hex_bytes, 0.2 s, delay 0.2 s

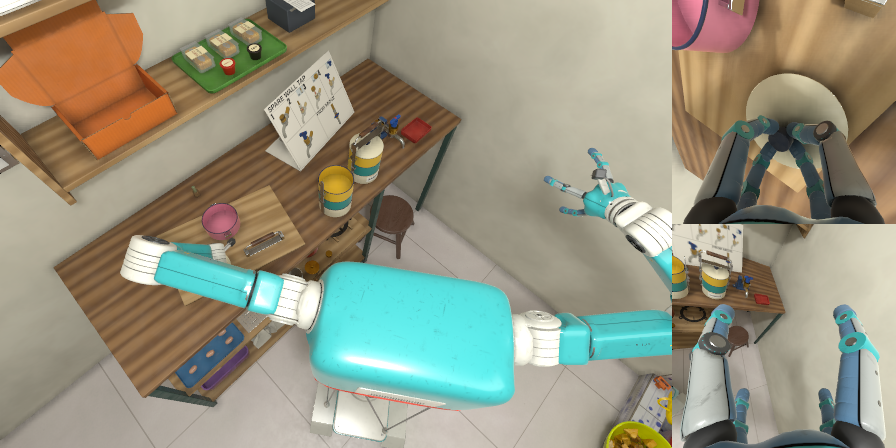R 574 675 491, -7 50 86, 99 12 1, 126, tips 0 -73 123, 72 0 123, 0 72 123, -72 0 123. L -402 1199 491, -32 92 24, 94 27 19, 20, tips 0 13 122, 17 0 123, 0 -20 123, -16 0 122. Base. Camera 1252, 2 87 48, 100 -3 0

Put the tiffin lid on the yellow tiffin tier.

8008008008008008000008008008008008008008008008008008008009358C96247A0805884F558007DA7CD7C08007B48008337C08338007C0800800800
